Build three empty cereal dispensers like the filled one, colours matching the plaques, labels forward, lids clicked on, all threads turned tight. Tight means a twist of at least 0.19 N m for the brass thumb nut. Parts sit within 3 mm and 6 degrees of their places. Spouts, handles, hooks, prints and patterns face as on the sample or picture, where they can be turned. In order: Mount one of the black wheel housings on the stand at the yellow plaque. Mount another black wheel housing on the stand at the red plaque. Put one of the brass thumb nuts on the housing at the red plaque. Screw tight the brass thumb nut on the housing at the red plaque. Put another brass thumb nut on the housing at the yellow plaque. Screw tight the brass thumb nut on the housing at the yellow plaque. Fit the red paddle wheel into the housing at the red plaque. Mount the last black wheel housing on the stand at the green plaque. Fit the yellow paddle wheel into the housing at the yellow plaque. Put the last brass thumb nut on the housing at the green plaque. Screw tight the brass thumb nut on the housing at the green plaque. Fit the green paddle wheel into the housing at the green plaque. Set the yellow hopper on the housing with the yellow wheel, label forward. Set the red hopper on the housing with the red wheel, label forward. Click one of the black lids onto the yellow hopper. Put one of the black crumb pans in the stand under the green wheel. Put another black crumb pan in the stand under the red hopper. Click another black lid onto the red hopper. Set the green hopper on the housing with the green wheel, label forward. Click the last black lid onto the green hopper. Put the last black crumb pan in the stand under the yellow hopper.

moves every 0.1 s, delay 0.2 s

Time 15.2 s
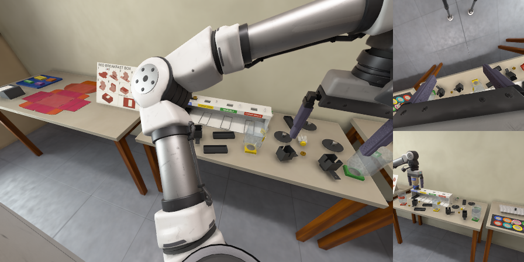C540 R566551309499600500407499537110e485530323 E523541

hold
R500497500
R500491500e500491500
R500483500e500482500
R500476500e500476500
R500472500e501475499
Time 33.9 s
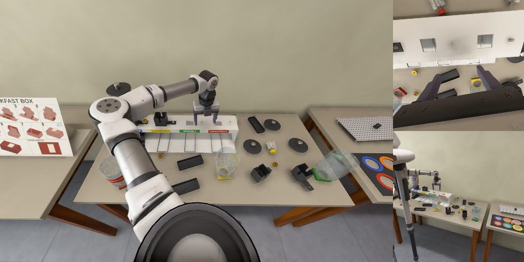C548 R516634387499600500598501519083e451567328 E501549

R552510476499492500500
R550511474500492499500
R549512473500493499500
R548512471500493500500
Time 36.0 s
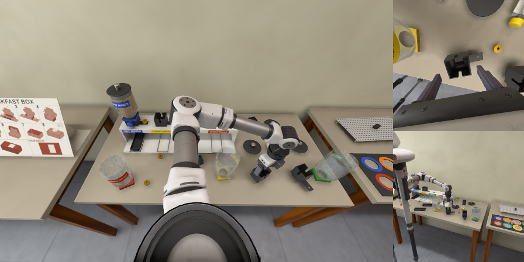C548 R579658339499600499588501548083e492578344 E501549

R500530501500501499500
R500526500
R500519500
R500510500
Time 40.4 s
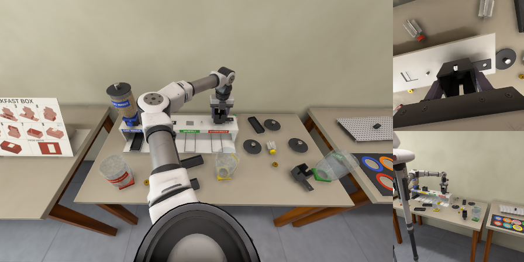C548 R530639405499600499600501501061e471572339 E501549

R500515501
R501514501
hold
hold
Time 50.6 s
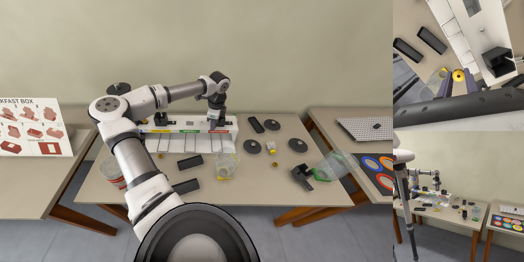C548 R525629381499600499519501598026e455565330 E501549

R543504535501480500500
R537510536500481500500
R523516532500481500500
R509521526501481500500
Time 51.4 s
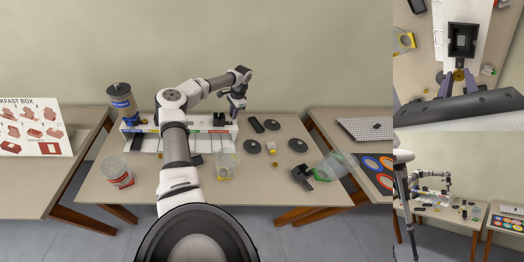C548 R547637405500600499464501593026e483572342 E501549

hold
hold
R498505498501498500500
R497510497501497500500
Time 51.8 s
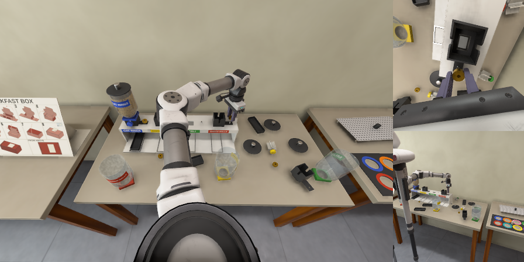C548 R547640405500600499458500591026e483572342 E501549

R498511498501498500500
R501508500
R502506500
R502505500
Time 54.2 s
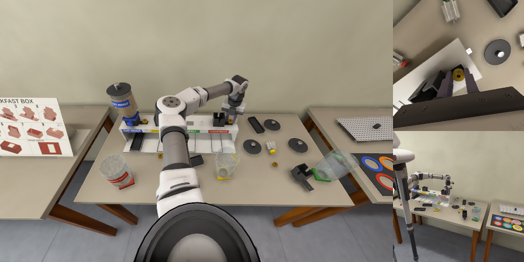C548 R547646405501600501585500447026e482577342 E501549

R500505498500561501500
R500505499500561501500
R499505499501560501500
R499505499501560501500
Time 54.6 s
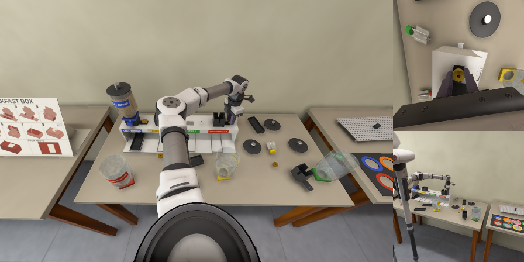C548 R547646404501600501527500404026e482577342 E501549

R499505499501560501500
R499505500501560501500
R500505500501560501500
R500505500501561500500
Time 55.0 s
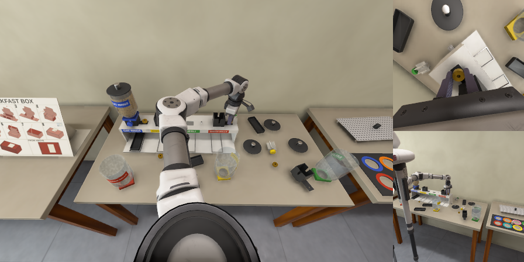C548 R547646404500600500447501415026e482577342 E501549

R500505500501561500500
R500505500501560500500
R500505501501560500500
R500505501500560500500
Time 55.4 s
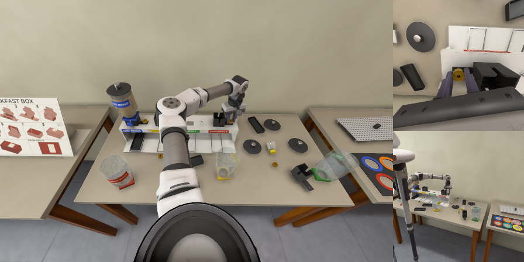C548 R546646404500600501400500493026e482578342 E501549

R501505501500557500510
R501505501501537500508
R501505500501516500500
hold
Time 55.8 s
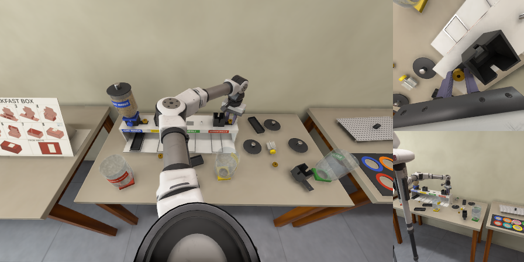C548 R546646404500600500419500558026e482578342 E501549

hold
hold
hold
hold
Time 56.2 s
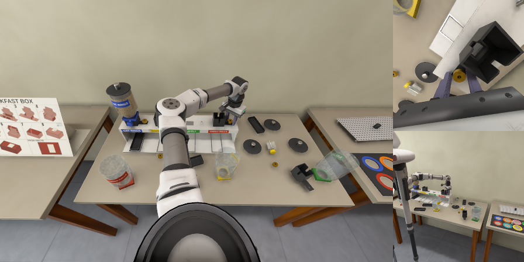C548 R547647404500600501423500563034e481578342 E501549

R500500501500477500500e502503501
R500500500499453500500
R500500500499441500500
R500500500500441500500
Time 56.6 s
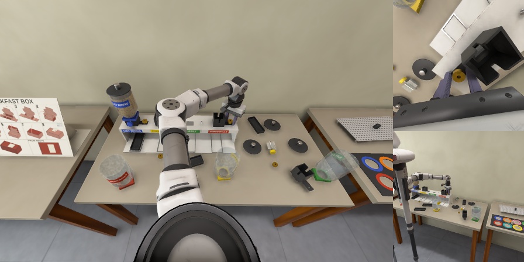C548 R546648404500600501411500546034e481579342 E501549

R500500500500441500500
R500500500500440499500
R500500500500440499500
R500500500500441500500
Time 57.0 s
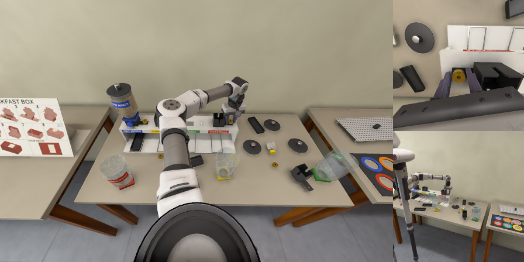C548 R546648404500600501410500456034e482579342 E501549

R500500500499441500500
R500500500499440499500
R500500500500440499500
R500500500500441500500
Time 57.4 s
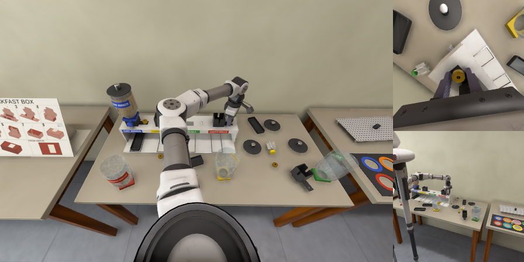C548 R546648404500600500473500404034e482579342 E501549

R500500500500441500500
R500500500500440500500
R500500500500440500500
R500500500500441499500
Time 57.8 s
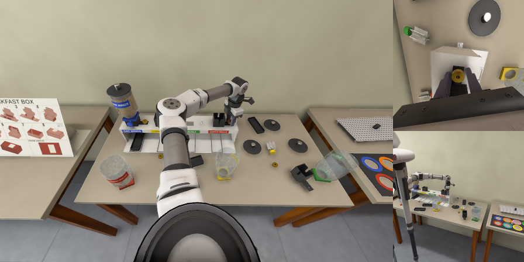C548 R546648404500600501544501410034e482578342 E501549

R500500500500441499500
R500500500499440499500
R500500500499440500500
R500501500499441500500e499502499
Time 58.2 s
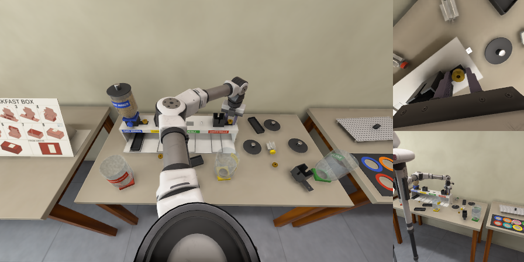C548 R546648404500600501596500473034e481578342 E501549

R500500500500441500500
R500500500500441500500
R500499500500440500500
R500500500500440500500
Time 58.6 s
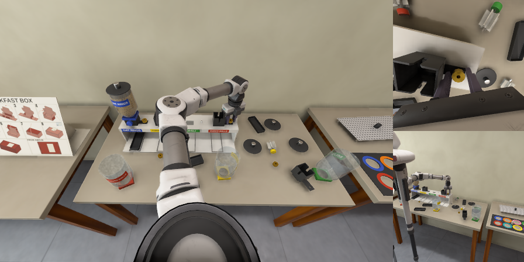C548 R546646404500600501585499553034e482577342 E501549

R500500500500441500500
R500500500499441499500
R500501499499440499500
R500500500500444500500
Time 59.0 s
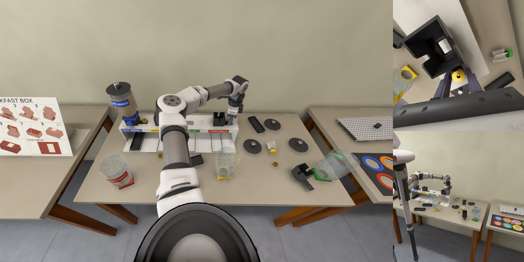C548 R546646404500600501517499599034e482575342 E501549

R500500500500464500500
R500500500500485500500
hold
R500500500500500500482
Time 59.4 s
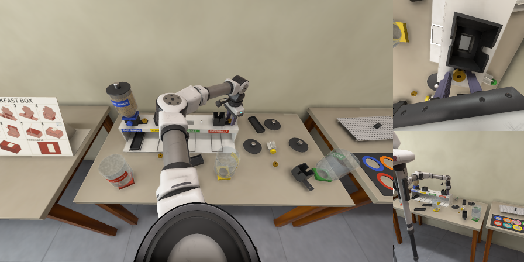C548 R546646404500600501455499589034e482574342 E501549

hold
hold
hold
hold
hold
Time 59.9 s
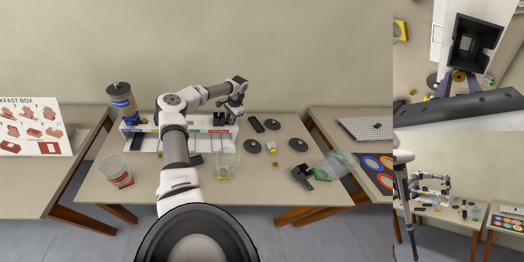C548 R546646404500600501454499589026e482574342 E501549

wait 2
R501500500500524500500
R501500500500547500500
R501500500500559500500
R501500499500559500500
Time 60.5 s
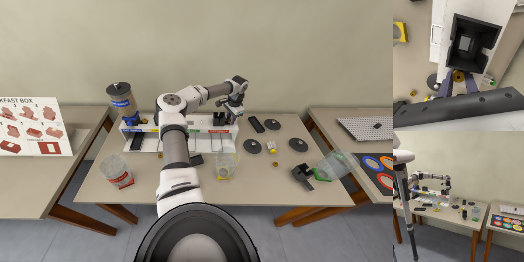C548 R546646404500600501464499593025e482574342 E501549

R501500499500560500500
R501500499501560501500
R501500499501560500500
R501500499500560500500
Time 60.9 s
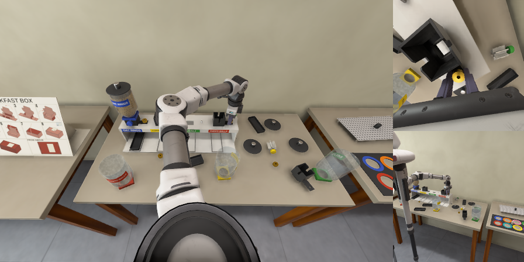C548 R546646404500600501554499584025e482575342 E501549

R501500499500560500500
R501500499500560500500
R501500499500560500500
R501500499500560500500
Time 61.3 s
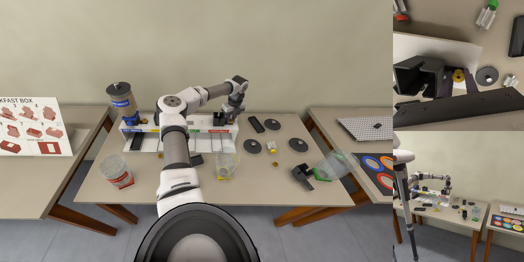C548 R546646404500600501596500527025e482576342 E501549

R500500499500560500500
R500500499500560500500
R500499499501560500500
R500499499501560500500
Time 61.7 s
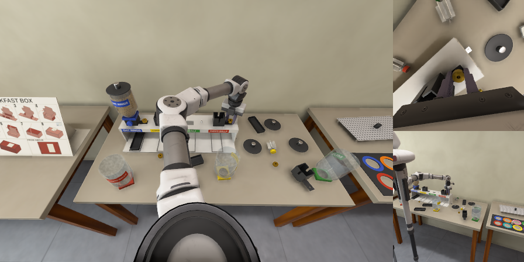C548 R546646404500600501579500438025e482577342 E501549

R500499499500560501500
R500499499500560501500
R500499499501560501500
R500499499501560500500
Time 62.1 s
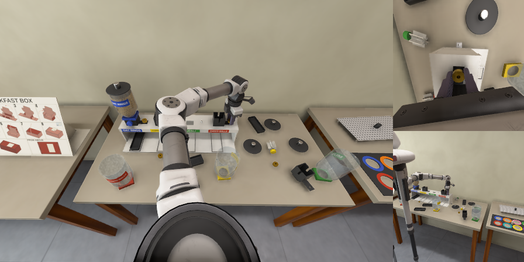C548 R546646404500600501517501401025e482577342 E501549

R500499499501560500500
R500499500501560500500
R500499500501560500500
R500499500501560500500
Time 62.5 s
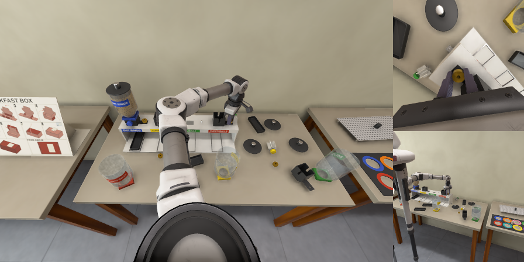C548 R546646404500600500430500429025e482577342 E501549

R500499500501559500500
R500499500501559500500
R501499500501560500500
R501499500501556500510
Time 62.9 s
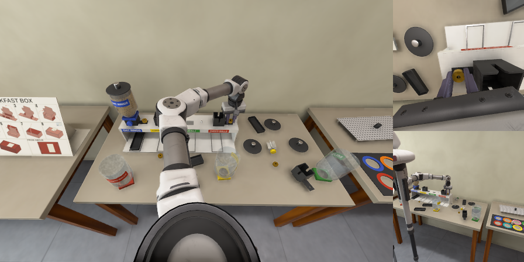C548 R546646404500600500400500494025e482578342 E501549

R501499500501536500509
R500499500501515500500
hold
hold
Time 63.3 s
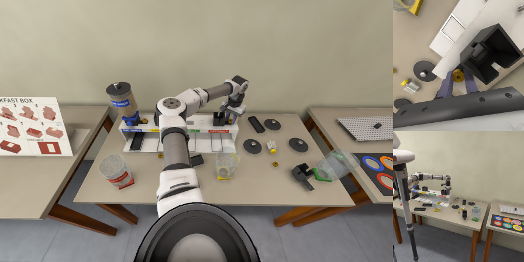C548 R546646404500600501421500561025e482578342 E501549

R500500500
hold
hold
R500500500499477500500
R500500500499453499500
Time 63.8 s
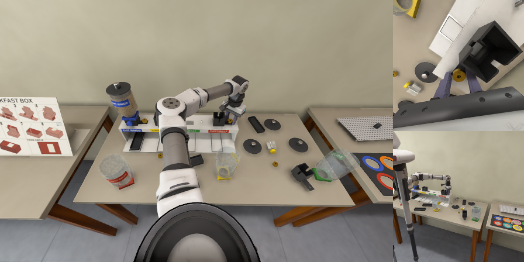C548 R546646404500600501423499563034e482578342 E501549

R500500500500441499500
R500500500500441500500
R500500500500441500500
R500500500499440500500
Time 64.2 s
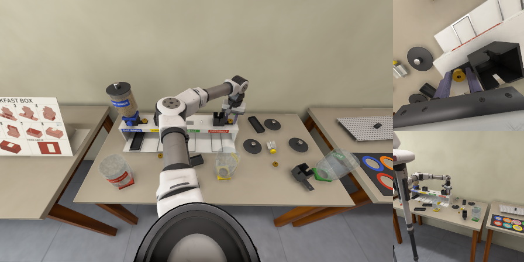C548 R546646404500600501400500506034e482577342 E501549

R500500500499440499500e500503500
R500500500500441499500
R500500500500441500500
R500500500500440500500
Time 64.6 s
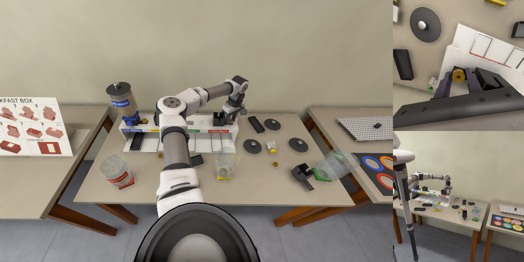C548 R547646404500600501422500438034e482578342 E501549

R500500500500440500500
R499500500500441500500
R500500500500441499500
R500500500500440499500
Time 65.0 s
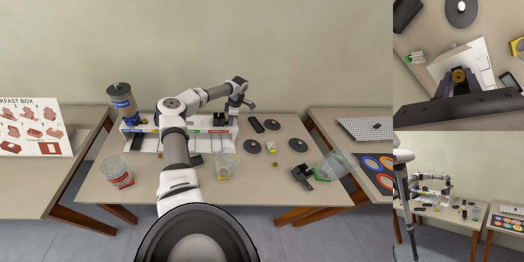C548 R546647404500600501494501400034e482578342 E501549

R500500500499440499500
R500500500499441500500
R501500500500441500500e501502500
R500500500500440500500
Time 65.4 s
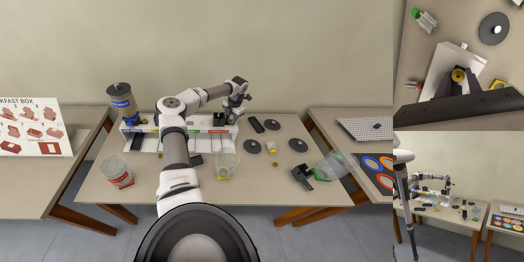C548 R546647404500600501577500436034e482577342 E501549

R500500500500440499500
R500500500500441500500
R500500500500441500500
R500500500500440500500
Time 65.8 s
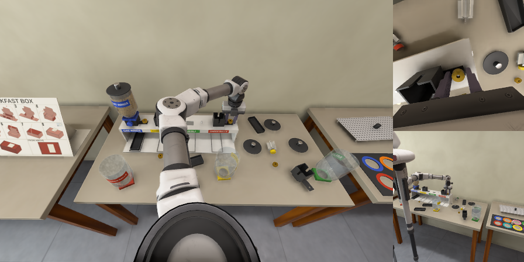C548 R546647404500600501599500515034e482577342 E501549

R500500500500440499500
R500500500499441499500
R500500500499441500500
R500500500499441500500
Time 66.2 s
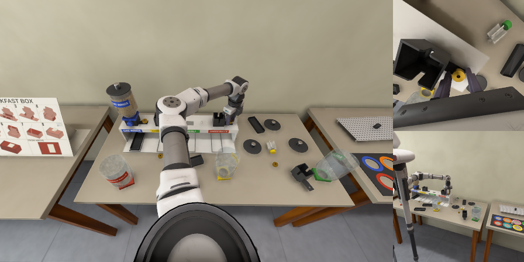C548 R547647404500600501564499577034e482577342 E501549

R500500500500440500500
R499500500500444500500
R500499500500464500500
R501500500500485500500
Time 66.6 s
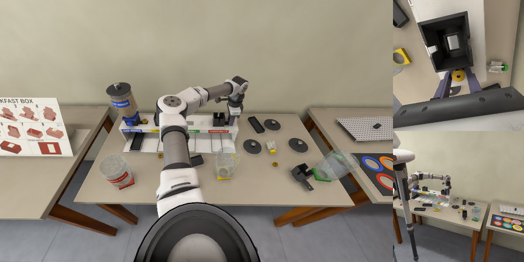C548 R546647404500600501475499597034e482575342 E501549

hold
R500500500500500500482
hold
hold
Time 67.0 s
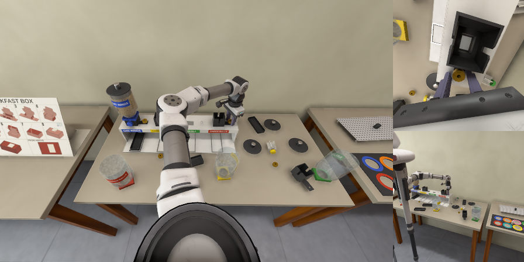C548 R547647404500600501454499589034e482575342 E501549

hold
R500500499
hold
hold
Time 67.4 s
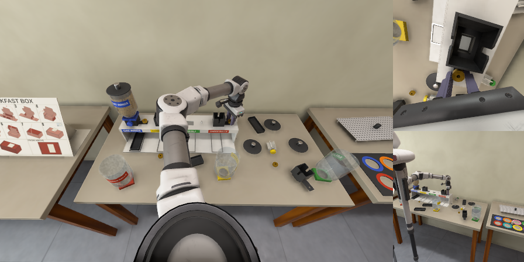C548 R546647404500600501455499589027e482575342 E501549

hold
R500500499500523500500
R500500499500547500500
R500500499500559500500
R500500499500560500500
R500500499500560500500
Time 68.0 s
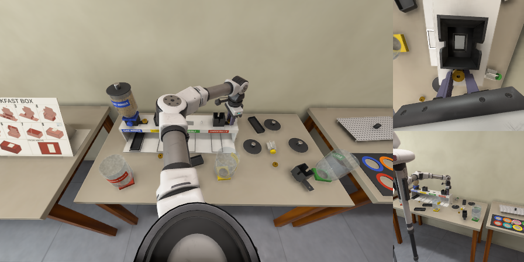C548 R546647404500600501494499600027e482576342 E501549

R500500499500560501500
R500500500501560501500
R500500500501561500500
R500500500501561500500
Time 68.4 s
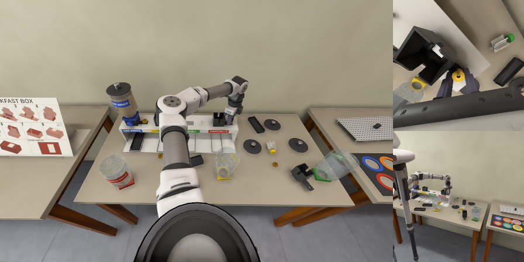C548 R546647404500600501569500572027e482576342 E501549

R500500500501560500500
R500500500501559500500
R500500500501559500500
R501500500501560500500
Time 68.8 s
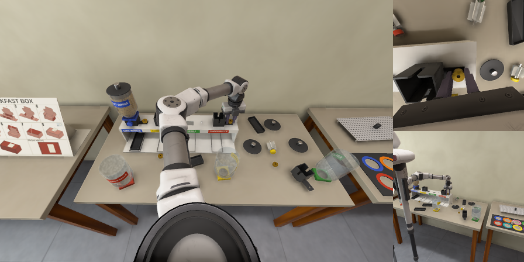C548 R546647404500600500600500506027e482577342 E501549

R501500500501560500500
R501500500501560500500
R501500500501559500500
R501500500501559500500
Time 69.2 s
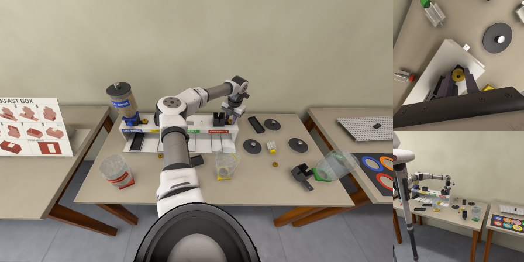C548 R546647404500600500571500430027e482577342 E501549

R501500500501560500500
R501500500501560500500
R501499499501560500500
R501499499501559499500
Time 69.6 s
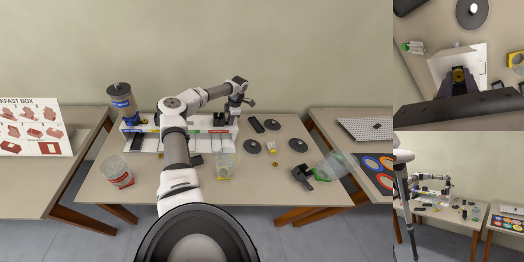C548 R546647404500600500485500401027e482578342 E501549

R501499499501559499500
R501499499501560499500
R501499499501560499500
R501499499501560499500
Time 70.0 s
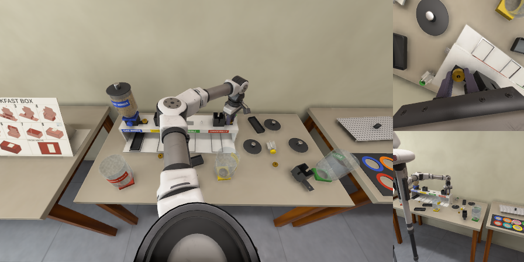C548 R546647404499600500417500445027e482578342 E501549

R501499499501560499500
R501499499501560499500
R501499499500556499510
R500499499500536500507
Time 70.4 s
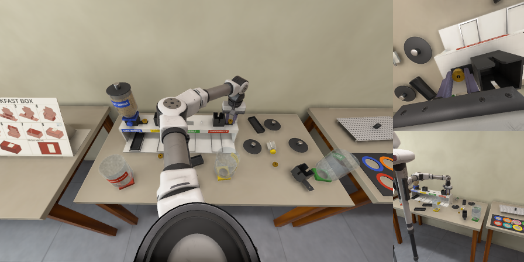C548 R546647404499600501403499525027e482578342 E501549

hold
R500500500500502499500
R500500500500500499500
hold
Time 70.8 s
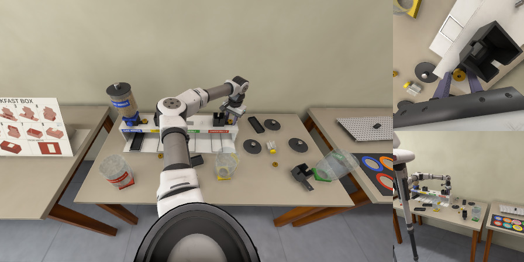C548 R547647404499600501422499563037e482578342 E501549

hold
hold
hold
hold
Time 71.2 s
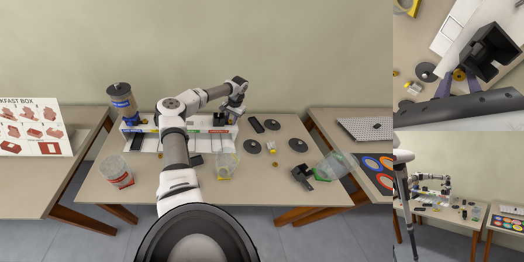C548 R547647404500600501422500563034e481578342 E501549

hold
R500500500500477500500e500503500
R500501500500454500500
R500501500499441500500
R500500500499441500500
R500499500500441500500
